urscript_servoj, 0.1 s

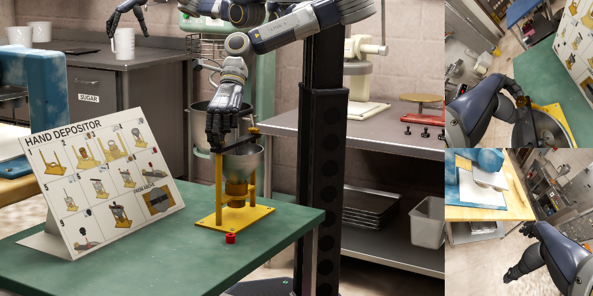R joints 61 96 -62 108 77 -89 45, 483 -239 1197, 0 0 -100, 100 0 0, 96, tips 15 -12 123, 21 106 124, 4 106 125, -13 107 122, -28 104 102. L joints 98 102 -110 114 53 -60 88, 363 495 1009, -1 0 -100, -57 -82 1, 22, tips 17 -28 124, 23 -65 125, 6 -64 124, -10 -40 60, -21 -40 55. Torso joints 644. Base. Camera 764 2041 1419, -25 -93 -26, -97 26 0
servoj([1.0652, 1.6684, -1.0812, 1.8806, 1.3388, -1.5595, 0.7925]) # right
rq_move(0) # right
set_thumb([0.015, -0.012, 0.123]) # right
set_index([0.021, 0.106, 0.124]) # right
set_middle([0.004, 0.106, 0.125]) # right
set_ring([-0.013, 0.107, 0.122]) # right
set_little([-0.028, 0.104, 0.102]) # right
servoj([1.7022, 1.7797, -1.9135, 1.9976, 0.9221, -1.0511, 1.5369]) # left
rq_move(197) # left
set_thumb([0.017, -0.028, 0.124]) # left
set_index([0.023, -0.065, 0.125]) # left
set_middle([0.006, -0.064, 0.124]) # left
set_ring([-0.010, -0.040, 0.060]) # left
set_little([-0.021, -0.040, 0.055]) # left
set_torso([0.644])
set_base([0.000, 0.000, 0.0000])

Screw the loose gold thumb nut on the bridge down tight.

servoj([1.0631, 1.6710, -1.0796, 1.8768, 1.3404, -1.5607, 0.7912]) # right
servoj([1.8201, 1.7967, -1.9230, 1.9755, 1.0226, -0.7555, 1.1112]) # left
rq_move(238) # left
set_thumb([0.015, -0.046, 0.118]) # left
set_index([0.022, -0.055, 0.122]) # left
set_middle([0.006, -0.056, 0.121]) # left
set_ring([-0.010, -0.041, 0.058]) # left
set_little([-0.021, -0.040, 0.053]) # left
set_torso([0.643])
set_base([0.000, 0.000, 0.0002])
